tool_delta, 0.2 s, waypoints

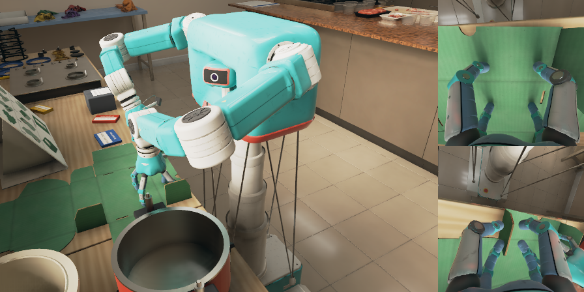R -235 537 970, 39 90 -21, -8 -19 -98, 38, tips 0 -25 123, 26 0 123, 0 26 123, -25 0 123. L -205 592 787, -1 100 1, 94 2 -34, 96, tips 0 55 123, 54 0 123, 0 -54 123, -55 0 123. Base. Camera 607, -2 50 87, 100 4 0

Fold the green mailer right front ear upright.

R515547532494497513501t500499500i500500500m500500500r500500499 L500501512501500499496t500497500i505500501m500501500r501500500
